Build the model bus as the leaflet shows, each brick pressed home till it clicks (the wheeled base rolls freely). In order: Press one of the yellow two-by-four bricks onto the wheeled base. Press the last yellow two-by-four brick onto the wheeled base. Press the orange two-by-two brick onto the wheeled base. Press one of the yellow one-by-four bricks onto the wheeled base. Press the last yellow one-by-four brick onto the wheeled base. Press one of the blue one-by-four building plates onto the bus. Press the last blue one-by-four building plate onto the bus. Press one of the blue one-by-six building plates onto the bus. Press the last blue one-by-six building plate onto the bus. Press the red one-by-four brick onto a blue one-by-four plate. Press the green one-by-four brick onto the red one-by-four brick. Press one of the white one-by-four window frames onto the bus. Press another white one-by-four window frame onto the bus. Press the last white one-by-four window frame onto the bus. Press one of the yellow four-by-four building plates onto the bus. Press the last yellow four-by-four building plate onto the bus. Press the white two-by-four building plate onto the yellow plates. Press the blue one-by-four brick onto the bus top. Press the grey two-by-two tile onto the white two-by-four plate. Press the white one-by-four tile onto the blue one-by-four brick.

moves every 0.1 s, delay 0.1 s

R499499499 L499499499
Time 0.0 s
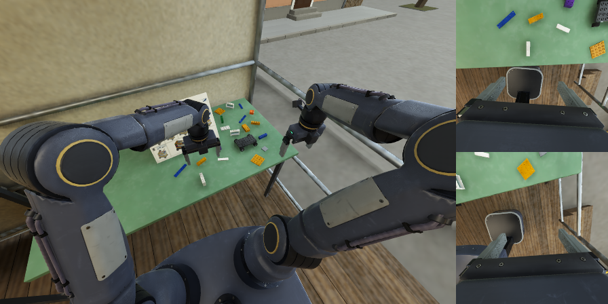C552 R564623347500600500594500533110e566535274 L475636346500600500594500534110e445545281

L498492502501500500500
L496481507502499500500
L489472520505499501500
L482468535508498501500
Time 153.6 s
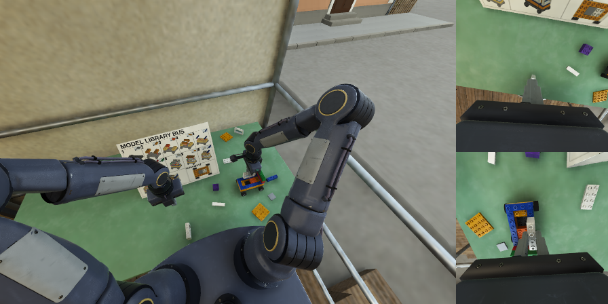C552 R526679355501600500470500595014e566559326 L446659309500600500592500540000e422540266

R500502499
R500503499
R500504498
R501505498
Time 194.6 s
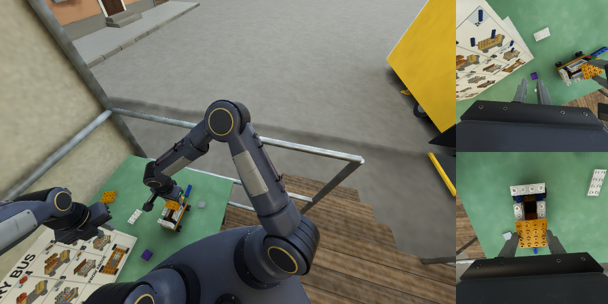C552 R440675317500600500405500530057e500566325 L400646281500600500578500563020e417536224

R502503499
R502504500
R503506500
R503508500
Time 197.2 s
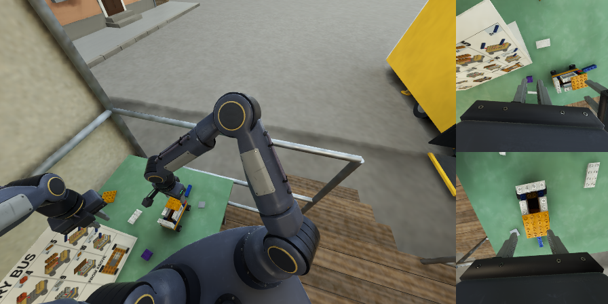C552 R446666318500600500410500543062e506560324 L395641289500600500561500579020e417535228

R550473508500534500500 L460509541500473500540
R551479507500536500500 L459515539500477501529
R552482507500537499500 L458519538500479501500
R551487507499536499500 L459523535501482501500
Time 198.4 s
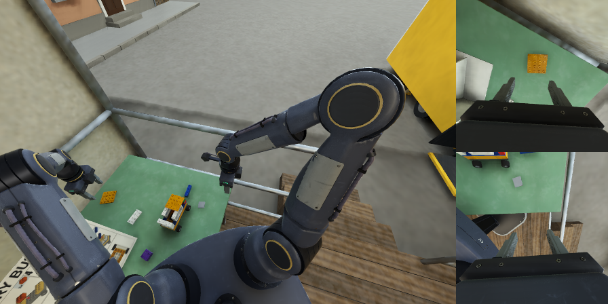C552 R501653326500600500524500597062e549538301 L348678331501600499489501599070e397570288

L492544506501498501500
R501500499 L496535502
L499524500
L500512500
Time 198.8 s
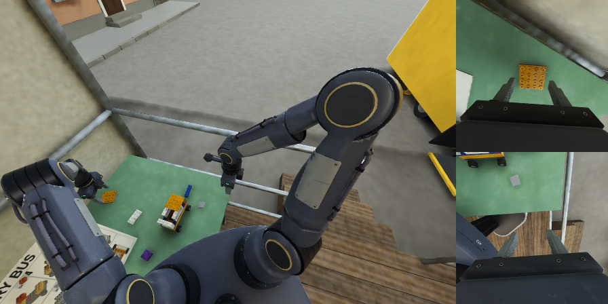C552 R502655327500600500526500597062e549538302 L345695333500600500486500599070e392586293

L501503500500500500500
L500499499
hold
L501500499
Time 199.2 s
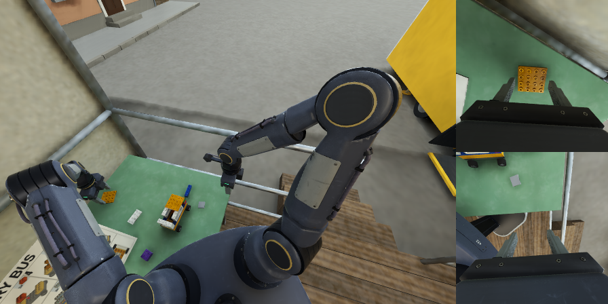C552 R502655327500600500526500597062e549538302 L345697333500600500486500599070e391588294

L501503499
L501507499500499500500
L501507499
L501505500
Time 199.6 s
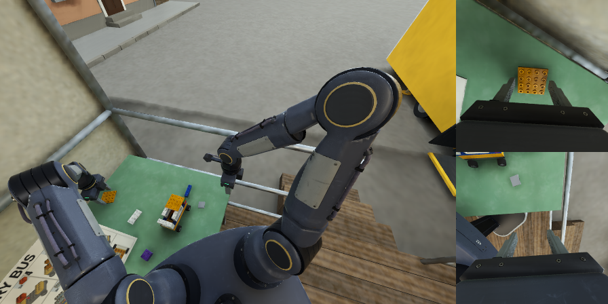C552 R502655327500600500526500597062e549538302 L345699333500600500486500599070e391589294

L501503500
hold
hold
L500498499500500501460
L500498499500500501460
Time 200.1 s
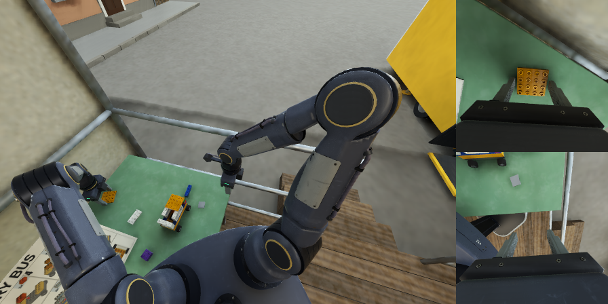C552 R502655327500600500526500597062e549538302 L345701333500600500485500599070e391591295

L501499500500500500460
L501499500500500500460
L501499499500500500490
L501499499500500500490
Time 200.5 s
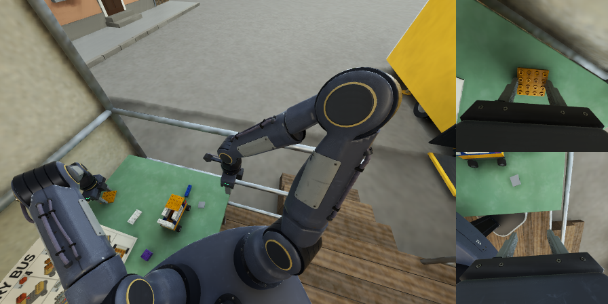C552 R502655327500600500526500597062e549538302 L345700333500600500485500599057e391591295

L501499499500500500490
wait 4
L504486498500503500500
L510471496500507500500
L526462492500516500500
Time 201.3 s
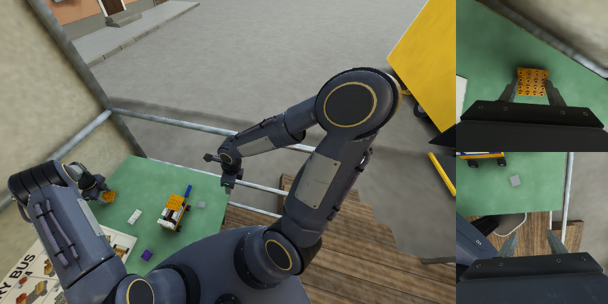C552 R502655327500600500526500597062e549538302 L346697333500600500488500599057e391589294

L542462486500525500500
L552465482500532500500
L557470479499536500500
L559476479499538499500
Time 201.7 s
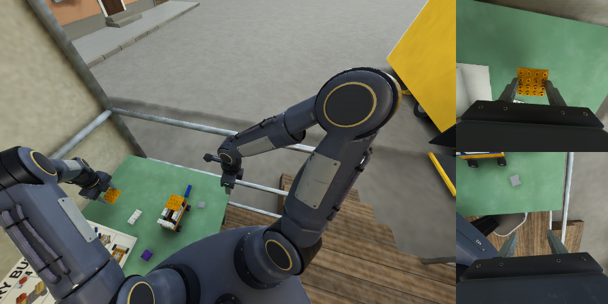C552 R502655327500600500526500597062e549538302 L364682327499600501527500596057e399568288

L560480479499538499500
L561482479499538500500
L562484478499539500500
L563486478500540499500
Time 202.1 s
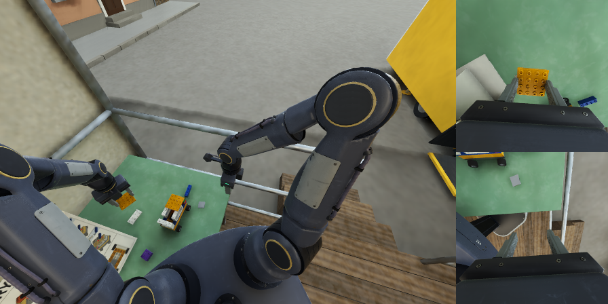C552 R502655327500600500526500597062e549538302 L389673318499600500575501567057e408552278

L562489478500540499500
L564491478500540500500
L563493478499539500500
L559497479499537500500
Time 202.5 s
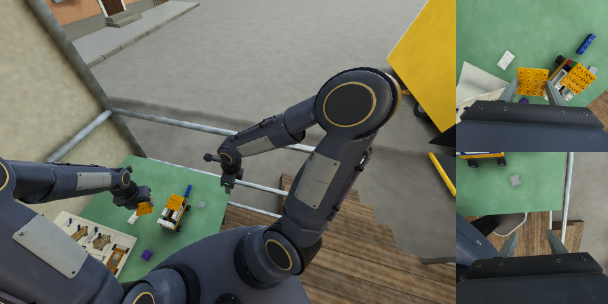C552 R502655327500600500526500597062e548538302 L416669309499600501599500514057e416544269

L550501482500532500500
L535507487500523499500
L521511492500513499500
L509509497500505499500
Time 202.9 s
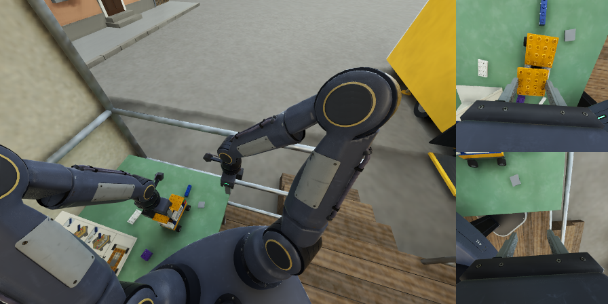C552 R502655327500600500526500597062e548538302 L434671303500600500596500473057e422541269

L503505499500502500500
hold
L500501499
L500500499
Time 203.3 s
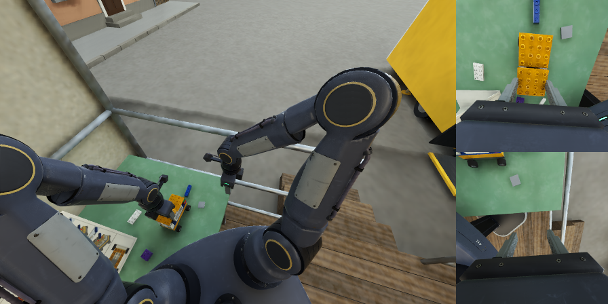C552 R502655327500600500526500597062e548538302 L435673302500600500595500470057e424542273

hold
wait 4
L500502499500499500500
L500505498
L501504499
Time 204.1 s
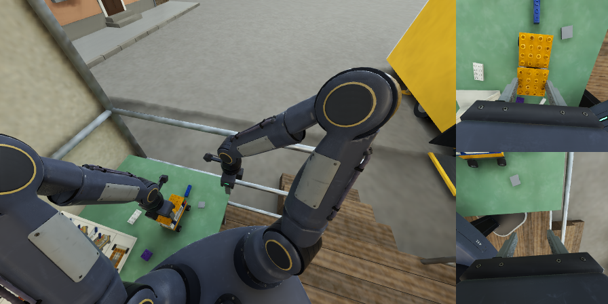C552 R502655327500600500526500597062e548538302 L435673302500600500595500470057e424543273

L501502499
L500502499
L500503499
L500503499
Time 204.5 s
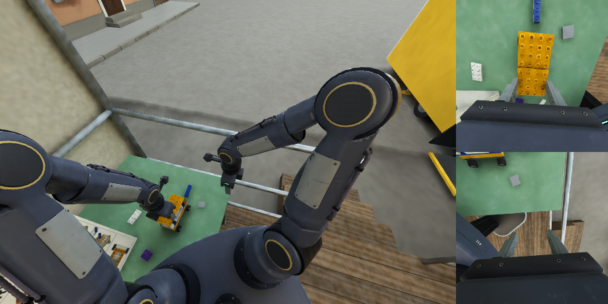C552 R502655327500600500526500597062e548538302 L435675302500600500596500471057e425543275

L500502500
L500504498
L500506498
L500509498
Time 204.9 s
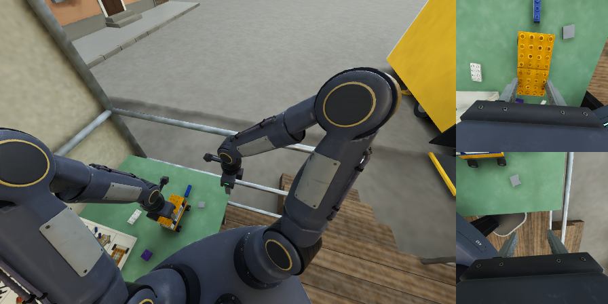C552 R502655327500600500526500597062e548538302 L435676302500600500596500470057e425544276

L500511498
L500508498499500500500
L499508497
R500499499
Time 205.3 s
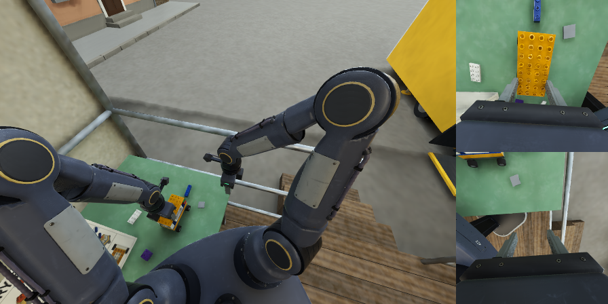C552 R502655327500600500526500597062e548538303 L435677302500600500596500470057e425545277

hold
hold
L500504499500500500500
L500500500500500500510
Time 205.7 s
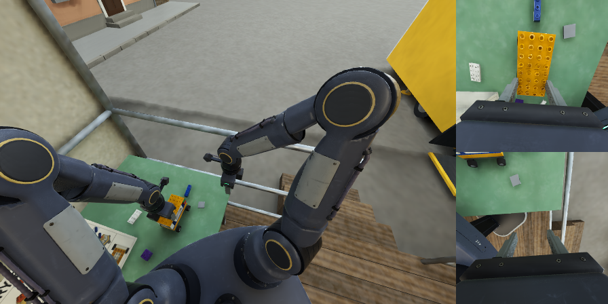C552 R502655327500600500526500597062e548538302 L435677302500600500596500470057e425545277

L500499500500500500505
hold
hold
hold
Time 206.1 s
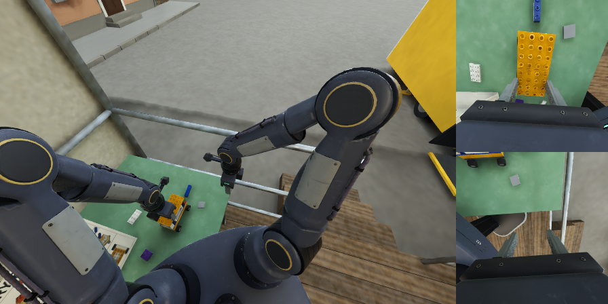C552 R502655327500600500526500597062e548538302 L435676302500600500595500470057e425544277

hold
L501500499
hold
hold
hold
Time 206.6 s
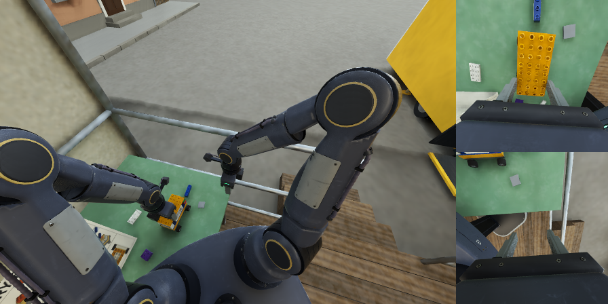C552 R502655327500600500526500597062e548538302 L435677302500600500596500471062e425544277

L500489499
L500479499
L500479499
L500487499
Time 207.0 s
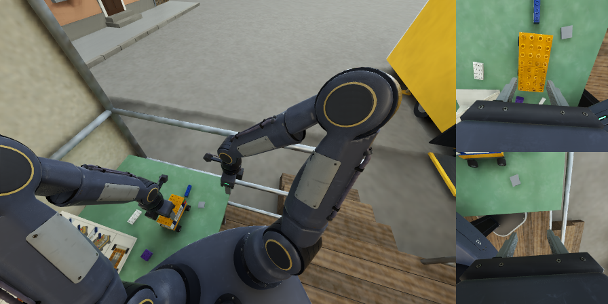C552 R502655327500600500526500597062e548538302 L435671302500600500596500471062e424542272

hold
L500498500
hold
hold
B499500501
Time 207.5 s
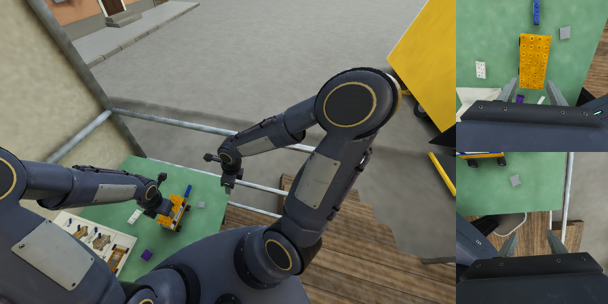C552 R502655327500600500526500597062e548538302 L435669302500600500596500470062e423541268

B490498510
B476495525
B463492539
L502498496501500500500 B458490544
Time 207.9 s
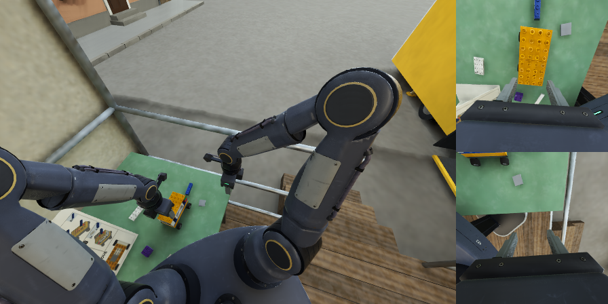C552 R502655326500600499526501597062e549538300 L436669301500600499596500470062e424541267

B463492537
B476495524
hold
hold
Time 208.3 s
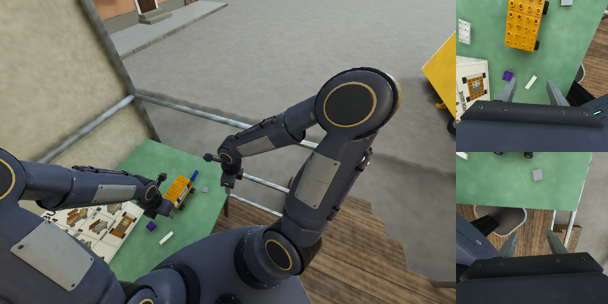C552 R502654328500600500526500597062e548538304 L435669303500600501596500470062e422541270

L499501502
hold
hold
hold
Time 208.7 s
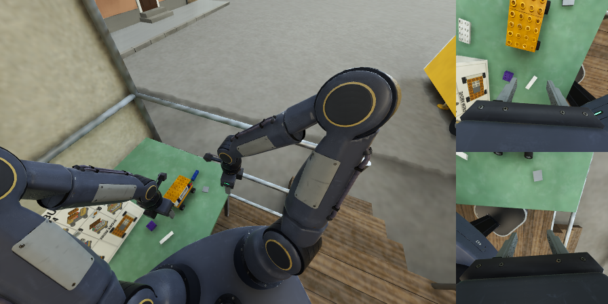C552 R502655327500600500526500597062e548538302 L436669302500600500596500471062e423541268

hold
L496495503500493500500
L491491507500484500476
L486492511500474500500
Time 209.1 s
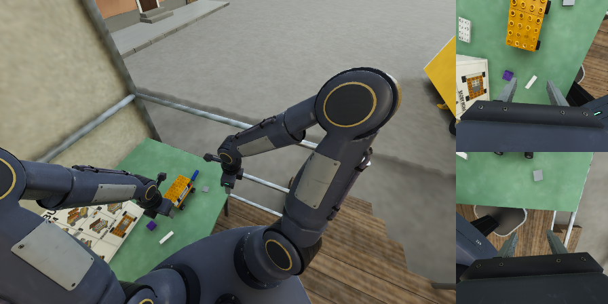C552 R502655327500600500526500597062e548538302 L435668303500600500597500474062e423540268

L482496514500466500500
L480500516500462500500
L479502517500461500500
L480504517500462500500
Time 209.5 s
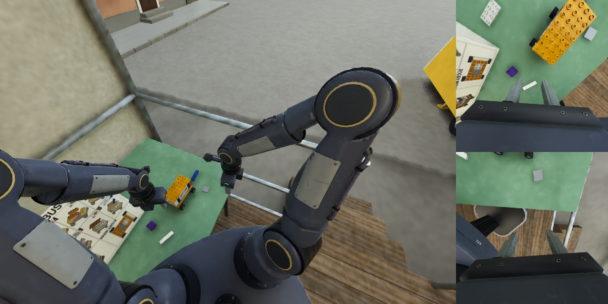C552 R502655327500600500526500597062e548538302 L428667309500600500598500520038e423541269

L479504517500461501500
L479505517500462501500
L480506517501462500500
L480508516501462500500
